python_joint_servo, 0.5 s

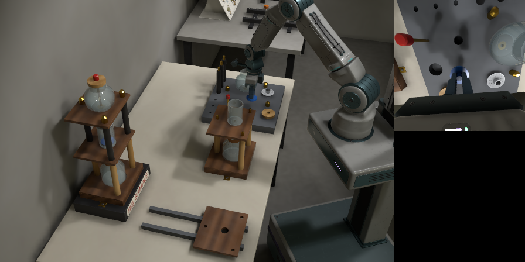R joints 54 44 -10 108 15 29 -42, 289 -434 67, 0 -1 -100, -54 -84 1, 11. Torso joints 533. Base. Camera 944 1205 1325, -18 -75 -64, -97 25 -2
arm.servo_j([0.945, 0.764, -0.179, 1.889, 0.254, 0.500, -0.728])
arm.gripper.move(0.011)
torso.move(0.533)
base.move(0.000, 0.000, 0.000)

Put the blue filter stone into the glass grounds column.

arm.servo_j([0.734, 0.520, -0.230, 2.011, 0.197, 0.625, -0.569])
arm.gripper.move(0.007)
